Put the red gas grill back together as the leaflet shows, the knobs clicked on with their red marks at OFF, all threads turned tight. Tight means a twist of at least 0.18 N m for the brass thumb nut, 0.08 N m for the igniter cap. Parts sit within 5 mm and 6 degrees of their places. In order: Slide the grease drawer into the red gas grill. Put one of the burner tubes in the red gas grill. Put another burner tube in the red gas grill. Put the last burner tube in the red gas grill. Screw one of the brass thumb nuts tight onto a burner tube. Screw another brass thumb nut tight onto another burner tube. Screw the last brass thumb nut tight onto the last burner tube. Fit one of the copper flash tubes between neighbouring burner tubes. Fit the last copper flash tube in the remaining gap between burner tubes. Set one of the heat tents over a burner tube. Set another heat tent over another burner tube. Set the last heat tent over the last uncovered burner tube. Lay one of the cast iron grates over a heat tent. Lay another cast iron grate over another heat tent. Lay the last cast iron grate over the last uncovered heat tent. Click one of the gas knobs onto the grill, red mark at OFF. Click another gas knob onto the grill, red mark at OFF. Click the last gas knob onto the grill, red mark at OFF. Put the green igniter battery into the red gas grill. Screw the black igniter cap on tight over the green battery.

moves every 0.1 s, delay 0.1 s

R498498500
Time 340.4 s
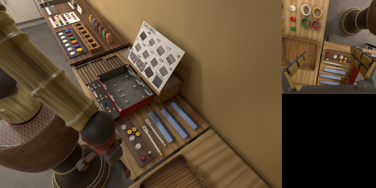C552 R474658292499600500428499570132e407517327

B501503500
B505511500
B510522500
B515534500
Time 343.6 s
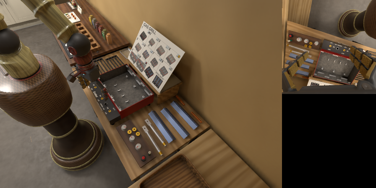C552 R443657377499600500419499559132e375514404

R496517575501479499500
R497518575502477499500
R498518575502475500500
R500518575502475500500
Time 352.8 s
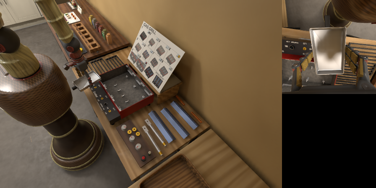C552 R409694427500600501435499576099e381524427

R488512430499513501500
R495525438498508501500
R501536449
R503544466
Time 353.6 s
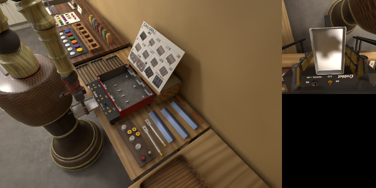C552 R407720395499600500447499585099e398544398

R499532499
R500517499
Re474509510
Re471503512
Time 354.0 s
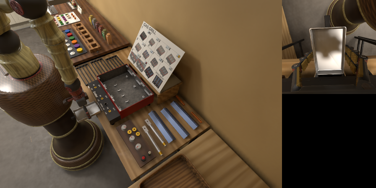C552 R407732395500600500447500585099e404558395

Re471502512
Re471503512
Re471503512
Re471503512
R500499500
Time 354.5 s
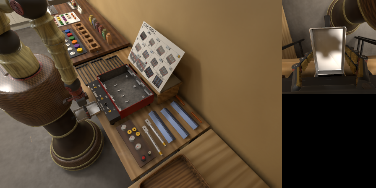C552 R407732395500600500447500585099e404558396

Re471503512
Re471503512
Re471502512
Re471502512
Re471502512
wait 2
R497490500
R496480499
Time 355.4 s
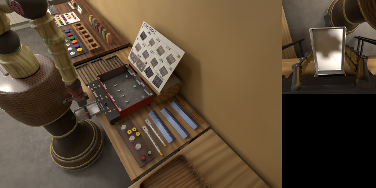C552 R407732395500600500447500585099e404558396

R494467497
R492460497
R492458496
R493462497
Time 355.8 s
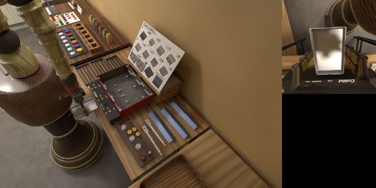C552 R405719394500600500447500585099e397548397

R495471497
R497479498
R498488499500500500500
hold
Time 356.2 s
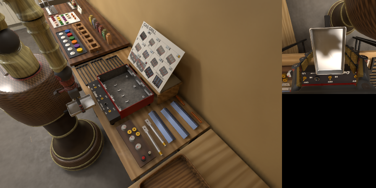C552 R404708393500600500447500585099e390537398

hold
hold
Re527498488
Re527498488
R497498500
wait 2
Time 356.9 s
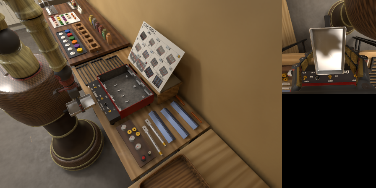C552 R403708393500600500447500585099e389536398

Re527498488
Re527498488
Re527498488
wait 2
R506501503
R511504506
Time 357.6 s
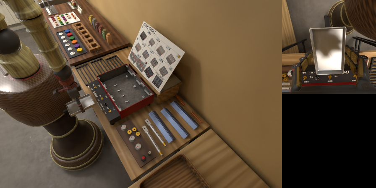C552 R403708393500600500447500585099e389535398

R510506506
R504508503
R499517500
R498527499
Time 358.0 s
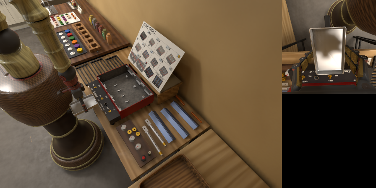C552 R407712395500600500447500585099e393538400

R498531500
R499529500
R499524500
R498520500
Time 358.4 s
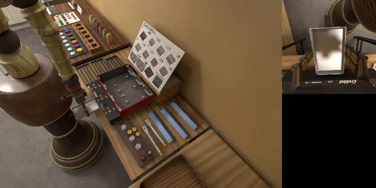C552 R407724394500600500447500585099e400549397

R498515500
R498511500
R499506500
R499504500
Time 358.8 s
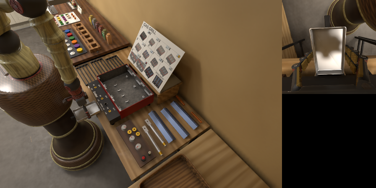C552 R407731394500600500447500585099e404557395

hold
hold
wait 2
R500499502
R502501503
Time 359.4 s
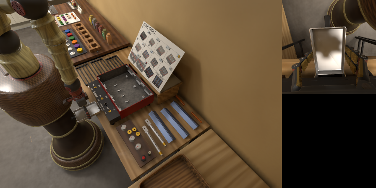C552 R407732394500600500447500585099e405558395

R506501506
R511499508
R518498512
R522498514
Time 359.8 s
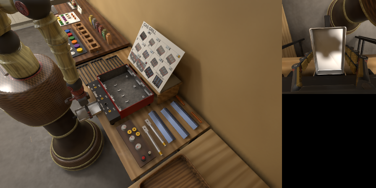C552 R409732397500600500447500585099e407559398

R522499513
R518499511
R512499508
R508499505500500499517
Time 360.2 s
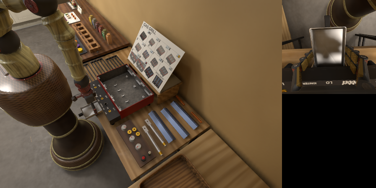C552 R418733402500600500447500585099e410559403

R503499502
hold
hold
hold
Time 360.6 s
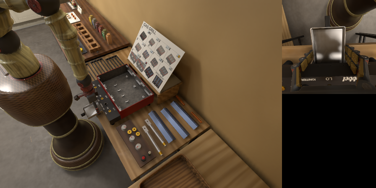C552 R420733403500600500447500585104e411560405

hold
hold
hold
R490500495
R480501489
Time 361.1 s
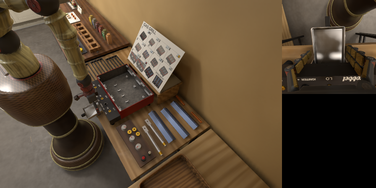C552 R420733403500600500447501585116e411560405

R466503481
R459505475500500499500
R454506473
R455505474499500500500
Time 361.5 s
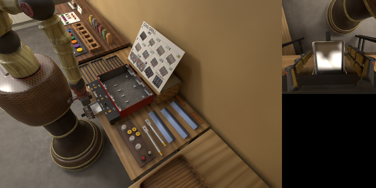C552 R410735396501600500447500585116e407561396

R461504476
R469503479
R484502476
R497501472
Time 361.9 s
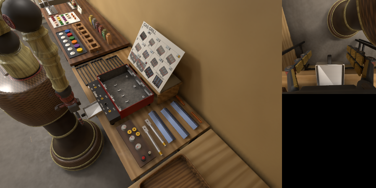C552 R394737387501600500447501585116e401564382

R509500467
R513499468
R518497478
R521497492
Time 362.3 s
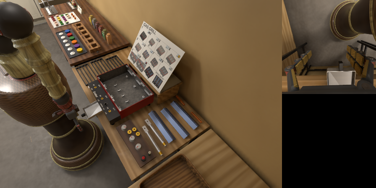C552 R396738375501600500447501585116e397564374

R530495508
R537495521
R542494526
R540495526
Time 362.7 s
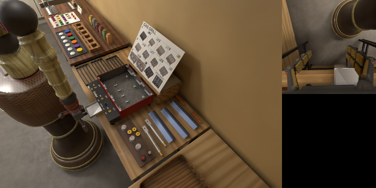C552 R407736376501600499447501585116e402563379

R536496522
R527497517
R520496512
R513496508
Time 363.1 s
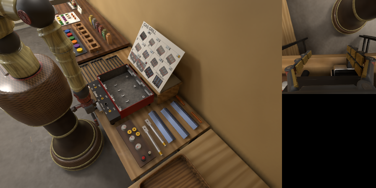C552 R421736385500600499447501585116e412562389

R505496504
R499497500
R494494496
R492492495
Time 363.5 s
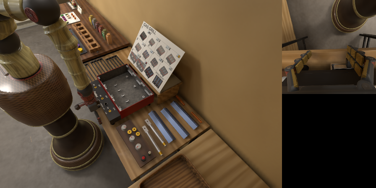C552 R425735387501600499447501585116e415561391

R494493496
R496497499
hold
hold
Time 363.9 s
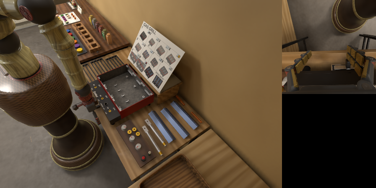C552 R423733385501600499447501585116e413560390

R498491501500497500500
R498481502500493500500
R500467508500486500500
R501458515500479500460
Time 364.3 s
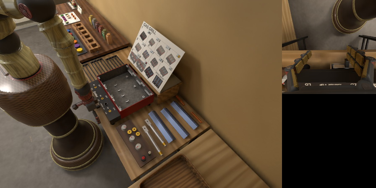C552 R423730386501600499444501583116e413557390

R502453522500473500460
R502453526500471500460
R503457524500474501500
R502464520500480501500
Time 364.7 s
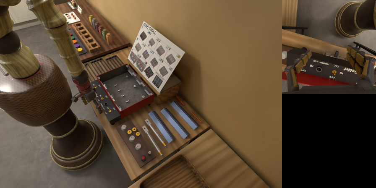C552 R424713393501600499420501560116e406541399

R502475514501487501500
R500484509501493500460
R500492504500497500460
R499496501500499500460
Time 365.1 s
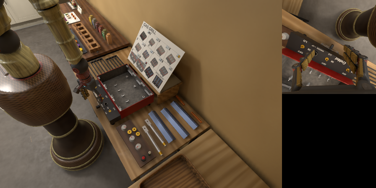C552 R425702400501600500409501542094e400532405

R499498500500500500460
R499498500500500500460
R498498500500500500460
R499498500500500500467
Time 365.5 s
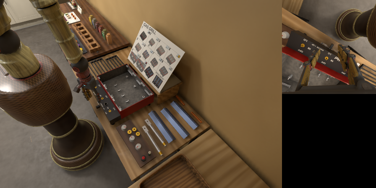C552 R425702400500600500409501541058e399531406

hold
R499499500
hold
hold
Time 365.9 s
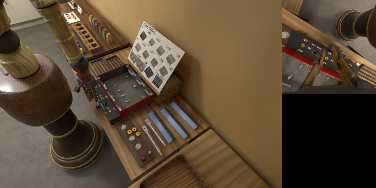C552 R425702400500600500409500541025e399531406

hold
B500497500
B499492500
B497486500
B496480500
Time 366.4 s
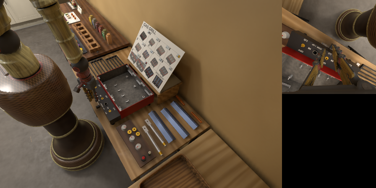C552 R425702399500600499409501541025e400531405

B495474500
B495468500
B494463500
B493459500
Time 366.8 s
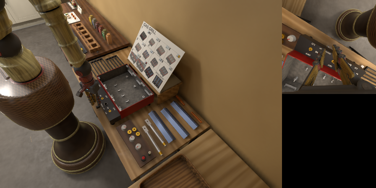C552 R431702391500600500409501541025e406531397

B492455500
B491451500
B490448499
B490445499
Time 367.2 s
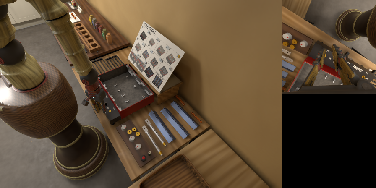C552 R442702377500600500409500541025e416531382

B490443500
B490442500
B490443500
B490443500
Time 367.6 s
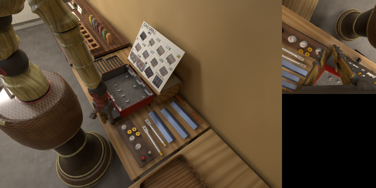C552 R455702358500600500409500541025e430531364

B490444500
B490445500
B491447499
B491450500
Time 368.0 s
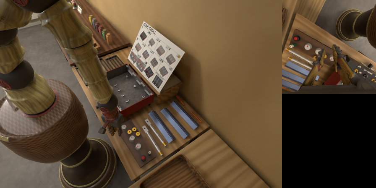C552 R468702340500600500409500541025e443531346

B492454500
B493459500
B494463500
B494468500
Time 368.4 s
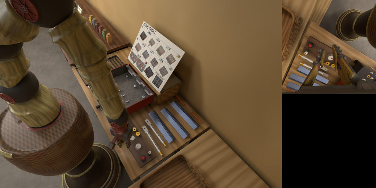C552 R480702324500600500409500541025e454531330

B495473500
B496479500
B497485500
B498491500
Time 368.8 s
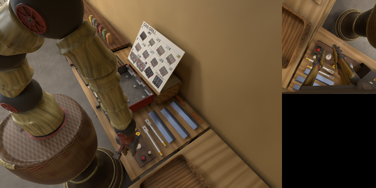C552 R486702315500600500409500541025e460531321

hold
hold
hold
hold
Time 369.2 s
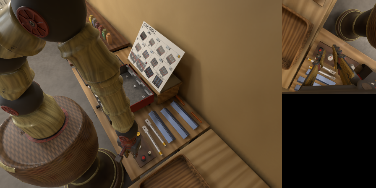C552 R487702313500600500409500541025e462531319

hold
hold
hold
hold
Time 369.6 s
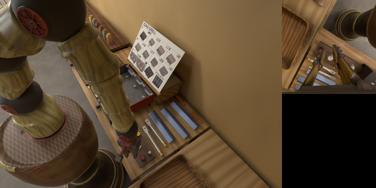C552 R487702313500600500409500541025e462531319

R499491501500497500500
R501486504500494500500
R508491513500490500500
R515505525500485500500
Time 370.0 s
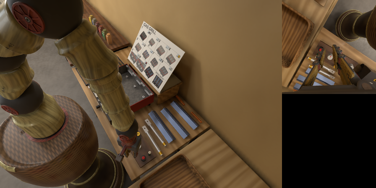C552 R488699313500600500407501538025e460529320

R527519537500475500500
R535526546500467500500
R539530550500462500500
R539529549501462500500
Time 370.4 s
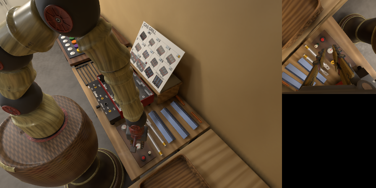C552 R497705326500600499400500507025e468536329

R534527542501467499500
R528525534501474499500
R519521523501482499500
R511517513501489499500
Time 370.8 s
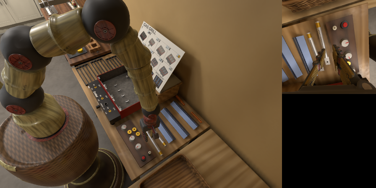C552 R512717344499600499407499463025e480548341

R504509505501495499500
hold
hold
hold
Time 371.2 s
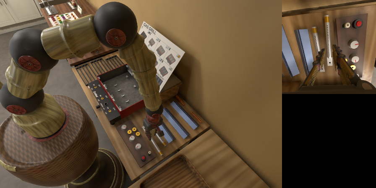C552 R515722347500600500412499453025e483553344

hold
R499504501500499500500
R499510501500498499500
R499517501
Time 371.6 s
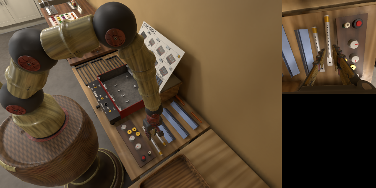C552 R515723347500600500412500453025e483553344

R500518500
R499517500
R498513500500500500500
R498508500
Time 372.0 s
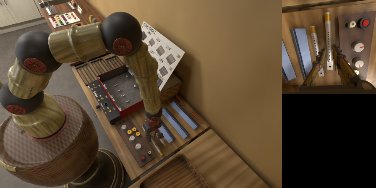C552 R515730347500600500412500452025e487560344

R498504500500500500484
hold
hold
hold
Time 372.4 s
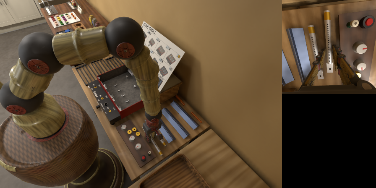C552 R515733348500600500412500452025e488562344

hold
hold
hold
hold
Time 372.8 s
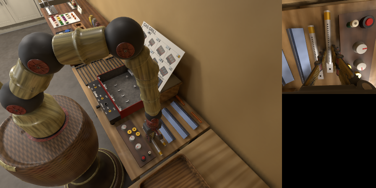C552 R515733348500600500412500452017e488562344

hold
hold
hold
hold
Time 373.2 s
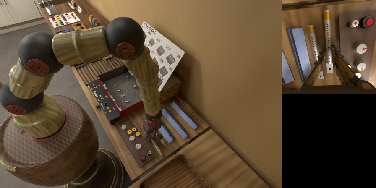C552 R515733348500600500412500452017e488562344

R499488500500503500500
R499476501500507500500
R498457504500514499500
R494446510500520500500
R490441522500526500500
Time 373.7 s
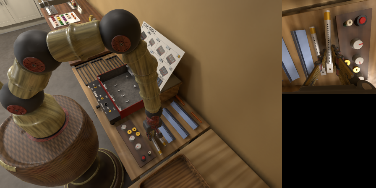C552 R515725348500600500408500460017e484555344

R485446534501530501500
R481457546501533501500
R479468553501534501500
R476478557500535501500
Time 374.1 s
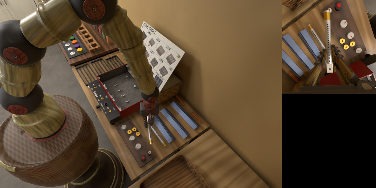C552 R510704360501600500400501499017e470538351

R475483559501535501500
R474486560501535500500
R474489561501534500500
R475494561501532500500
